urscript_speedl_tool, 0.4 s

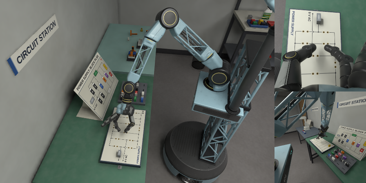R -72 1042 721, -14 82 -56, -99 -6 15, 23, tips 0 -24 176, 30 125 157, 0 22 178, -30 125 157. Camera 1127, 2 70 72, 100 -2 0

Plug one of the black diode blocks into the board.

speedl(in_tool([-0.200, 0.018, -0.136, 0.00, 0.00, 0.00]), a=5)
rq_move(216)
set_thumb([0.000, 0.000, 0.000])
set_index([0.000, 0.000, 0.000])
set_middle([0.000, 0.000, 0.000])
set_ring([0.000, 0.000, 0.000])
